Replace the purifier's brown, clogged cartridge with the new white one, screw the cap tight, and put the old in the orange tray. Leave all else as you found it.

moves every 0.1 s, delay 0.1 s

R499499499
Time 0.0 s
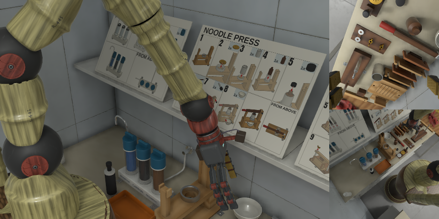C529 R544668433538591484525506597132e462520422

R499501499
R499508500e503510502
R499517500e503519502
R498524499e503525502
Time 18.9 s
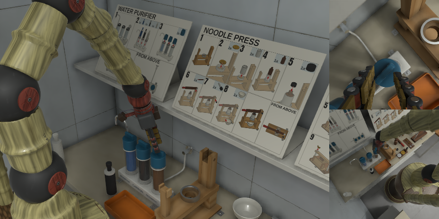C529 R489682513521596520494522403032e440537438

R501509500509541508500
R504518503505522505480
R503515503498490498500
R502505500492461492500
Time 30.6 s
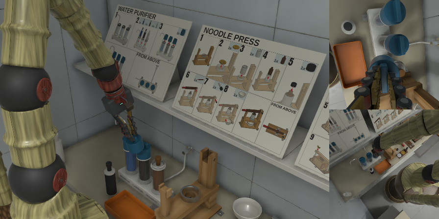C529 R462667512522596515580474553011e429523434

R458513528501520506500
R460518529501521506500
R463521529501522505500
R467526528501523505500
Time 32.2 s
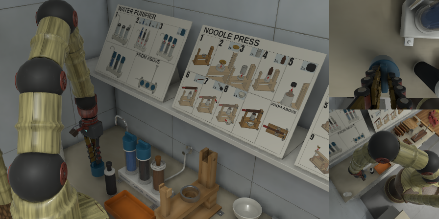C529 R424723542504600496574494433011e423564493

R500515498
R500507499
R500503498
hold
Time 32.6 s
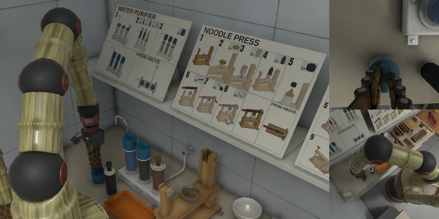C529 R424730542503600497572495431011e423567495

hold
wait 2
R499498499500500500533
hold
hold
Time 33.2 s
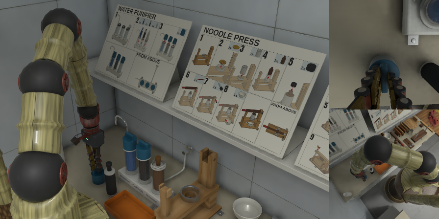C529 R424730542503600496572495431011e423567496

R500498499
hold
hold
hold
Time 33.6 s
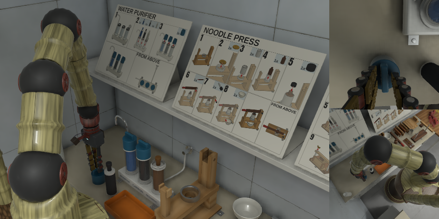C529 R424730542503600496572495431032e423567496

hold
hold
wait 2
R500495499
R500490499
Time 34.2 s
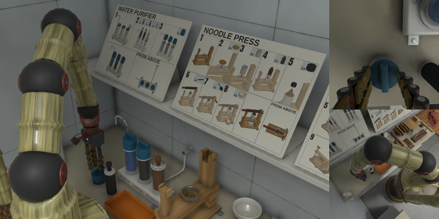C529 R424730542503600496572495431044e423567495

R502480499502500499500
R504471498503500498500
R507461497505500497500
R511455495506499496500
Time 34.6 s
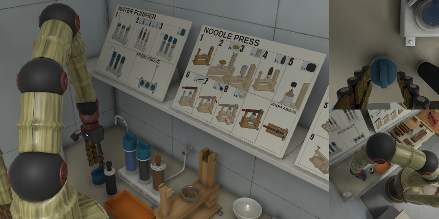C529 R425721542505600500572496431044e423559489

R517452492507499495500
R522452488508500493500
R526454484509501493500
R529456479509502492500
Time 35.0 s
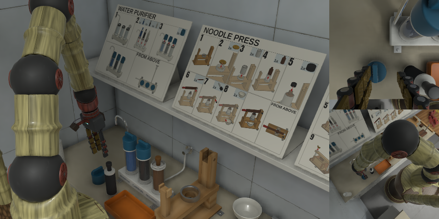C529 R433702538512599511572499431044e424543471

R532460475509503492500
R535464472509503491500
R538470469509504491500
R540475469508506491500
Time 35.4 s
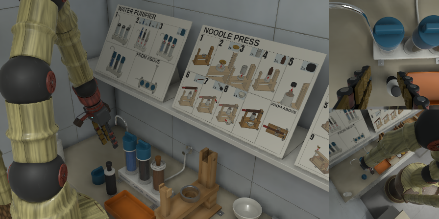C529 R446687528523594524570501428044e427534450

R542482469507507491500
R544488470507508490500
R546497473507508489500
R545503477507508490500
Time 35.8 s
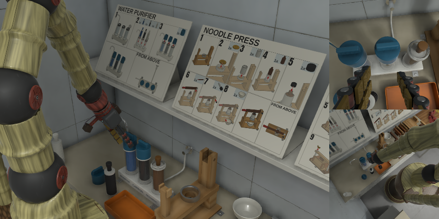C529 R464681516537588531563501422044e428536432

R541509482506507491500
R535510488505505492500
R524509493503504493500e503518501
R514506496e503511505
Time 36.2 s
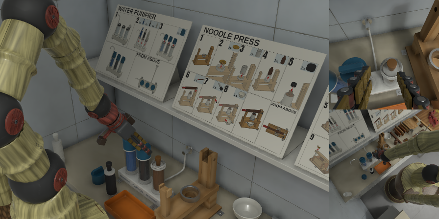C529 R478684510548581534557501418044e429544427

R506503499501501498500
hold
hold
hold
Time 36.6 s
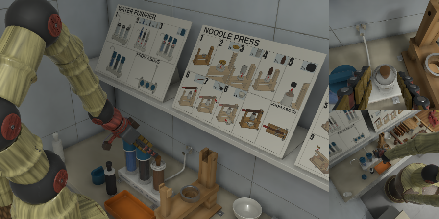C529 R482686510551579534555500416044e429547427

R502503500
R505508502
R508515503
R510518504
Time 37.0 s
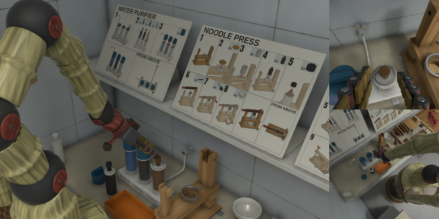C529 R484689510551579534555500416044e430550430

R510516504
R508511504
R505507502
R503504501
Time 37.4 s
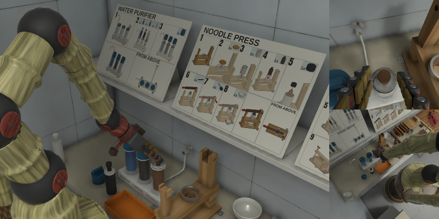C529 R488696513551579534555500416044e432555434

hold
hold
hold
R500498499500500500460
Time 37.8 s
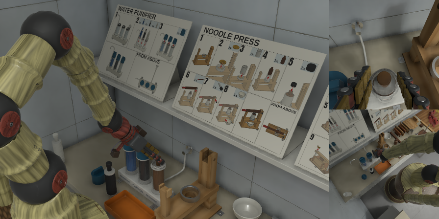C529 R488697513551579534555500416044e433556434

R500499499500500500460
R500499499500500500460
hold
R500498498500500500460
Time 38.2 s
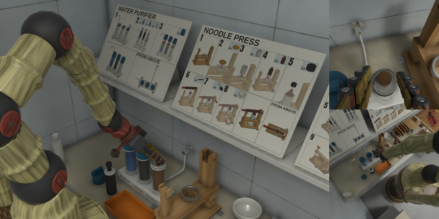C529 R488697514551579534555500416039e433556434

R501498497500500499461
hold
hold
R499498499
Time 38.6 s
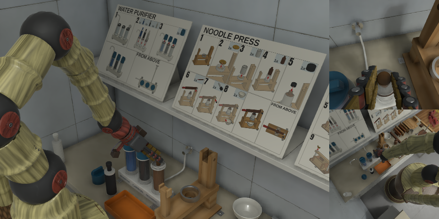C529 R488697513552579534555500416023e433556434

R499495499
R499489498
R500478498
R500467498
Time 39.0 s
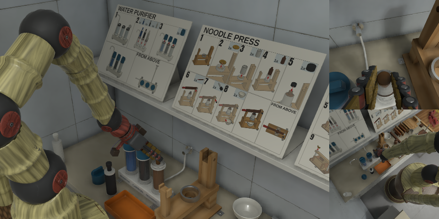C529 R488693513552578534555500417023e432553432

R500457499
R500451499
R500448499
R500450499
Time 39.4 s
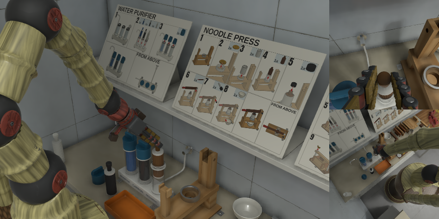C529 R488674513552578534555500417023e429540425

R500455499
R498460497
R491468493499499500500
R483477488499498500500
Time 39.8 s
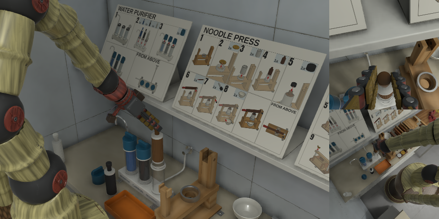C529 R487658512551579534556500417023e426531417

R474491482500497500500e493491481
R468503478500496500500e493496481
R467517477500495500500
R469529478500495501500
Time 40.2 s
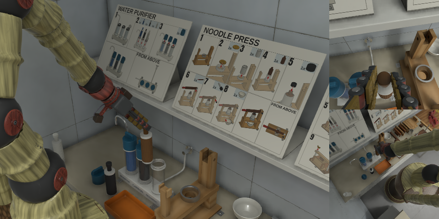C529 R474659504550578537560499420023e423530408

R472536481500495501500
R475540483500495501500
R478542485500496501500
R481543485500496501500
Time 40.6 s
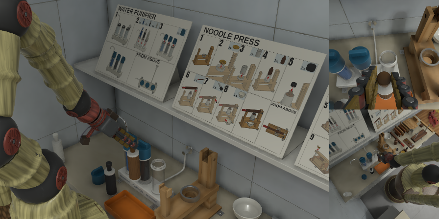C529 R464676498547579540565500424023e423539406

R483542487500496500500
R485539488
R489529491500498501500e501517509
R493517494
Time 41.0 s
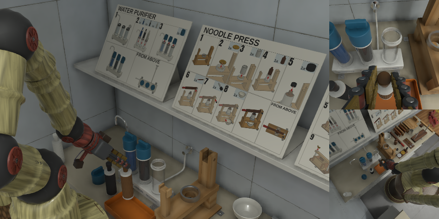C529 R458692494546578542568499426023e423550408

R497507496500499501500
R499501498
hold
hold
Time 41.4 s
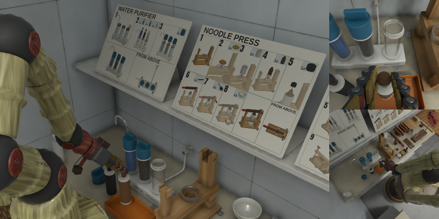C529 R457694493545579542568500427023e423551409

R500504499
R500510499
R499518498
R499522498501499500500
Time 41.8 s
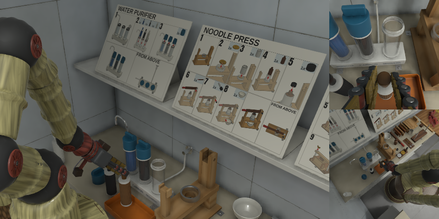C529 R457699493545579542568500427023e423555411

R499521498e501515515
R500515498e501507519
R500509499e501503516
R500504499e501502510
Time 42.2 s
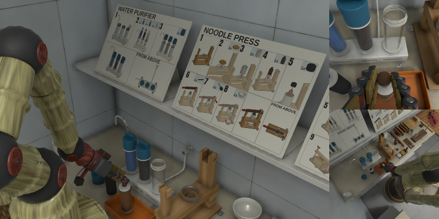C529 R457707493545579542568500427023e423559417

R499500498
hold
hold
hold
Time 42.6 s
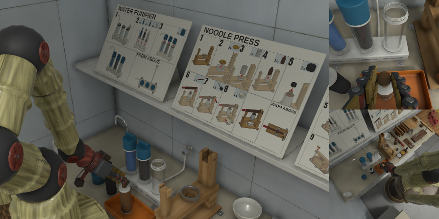C529 R457707493545579542569500427023e424559418

R500499499500500500521
hold
hold
R500498498
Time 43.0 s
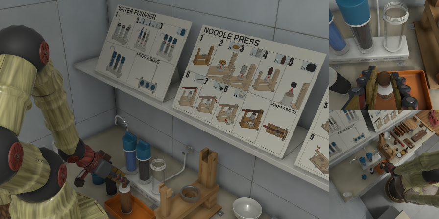C529 R457707493545579542569500427026e424559418

hold
hold
hold
hold
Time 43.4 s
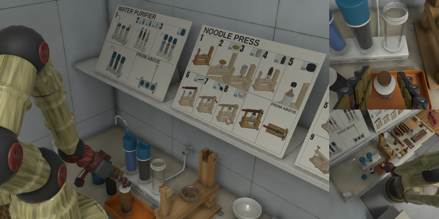C529 R457707493545579542569500427044e424559418

hold
R499495497
R496491495
R492483493
R488477493500499500500
R481473496500496500500
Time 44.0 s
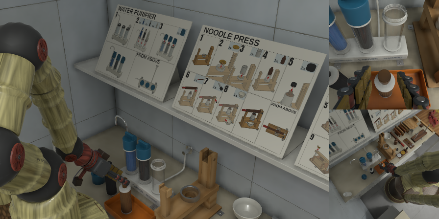C529 R455703491545579543569500427044e423554414

R474473502500493500500
R466476513500490500500
R460482523500487499500
R457488531500485499500
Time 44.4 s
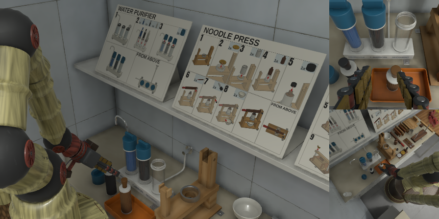C529 R446694493541578547575500434044e423548410

R456493535500485500500
R457497538500486501500
R458499538501487501500
R458501538501488501500
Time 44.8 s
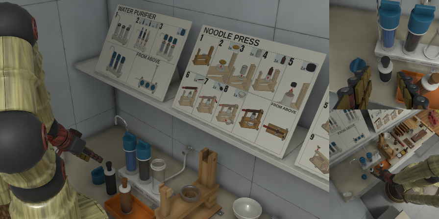C529 R426691509531578554588499452044e419548420

R458501539501488501500
R459502540501489501500
R459502540501490500500
R459503539501491500500
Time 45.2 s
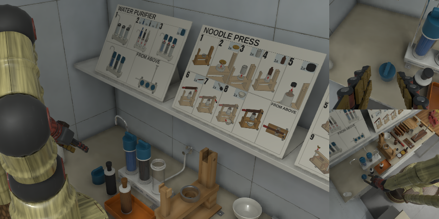C529 R411692524523578558593499464044e415551428

R459502539501491501500
R459503539501492501500
R460502540502493501500
R459503540502493501500
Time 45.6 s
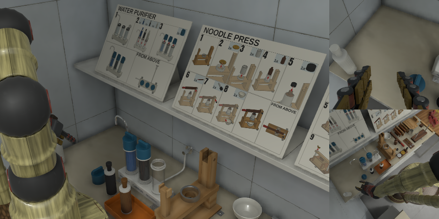C529 R393694542516578561597499476044e406557444

R460502539501493501500
R464502535501494501500
R469501529501495500500
R478500520
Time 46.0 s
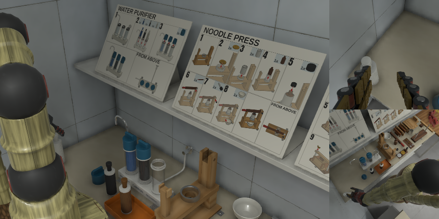C529 R377696558511577563599499483044e399562456

R486498512501498501500
R494498505
hold
hold
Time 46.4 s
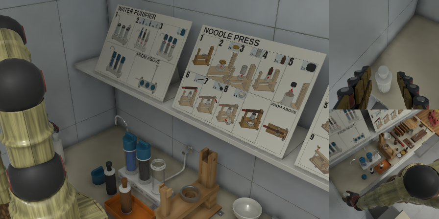C529 R372696563510577563599499485044e397563458

hold
R499504502
R499510505
R500517509
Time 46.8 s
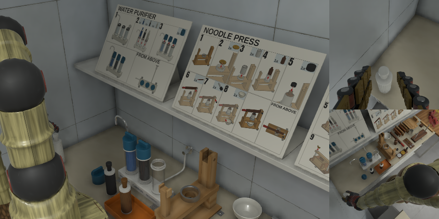C529 R372697564509577564599500486044e397564458

R500519512501499500500
R501519511
R502513510
R502507507
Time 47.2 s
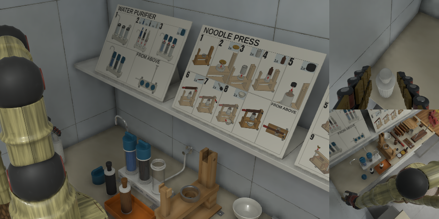C529 R372706569509577564599500486044e396573464

R501504503
R500501500
hold
hold
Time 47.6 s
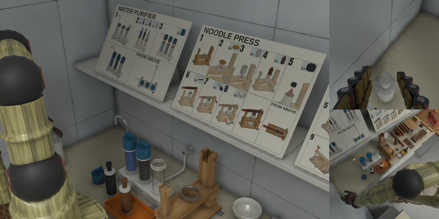C529 R373708571509576564599500487044e396575465

R500498499500500500460
R500498499500500500460
R500498499500500500460
hold
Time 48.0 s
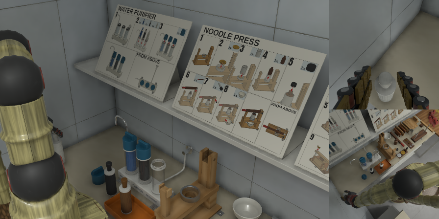C529 R373708571509577564599500487044e396575466

hold
R500498498500500500460
hold
hold
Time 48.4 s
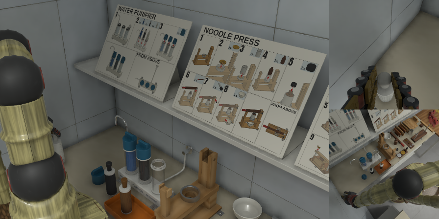C529 R373708571509577564599500487023e396575466

hold
hold
hold
R500495498
R500491498
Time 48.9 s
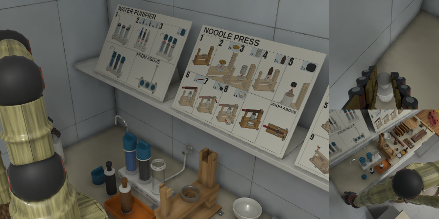C529 R373708571509577564599500487023e396574466

R503483496501501500500
R507476493
R513467489500502500500
R520462485500503500500
